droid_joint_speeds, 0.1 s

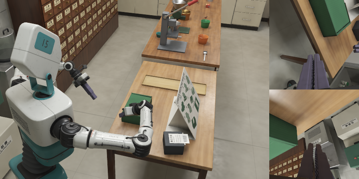R joints 80 52 -86 95 123 -57 -39, 487 -91 931, 0 74 -68, -93 25 27, 6. L joints 66 66 -68 112 103 -56 50, 470 157 941, 22 -64 -74, 12 -73 67, 3. Torso joints 341. Base. Camera -382 -1049 2033, 58 57 -58, 71 -70 2

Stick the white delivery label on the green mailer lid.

[0.00, 0.00, 0.00, 0.00, 0.00, 0.00, 0.00, 0.94, 0.00, 0.00, 0.00, 0.00, 0.00, 0.00, 0.00, 0.95, 0.000, 0.047, 0.000, -0.09]
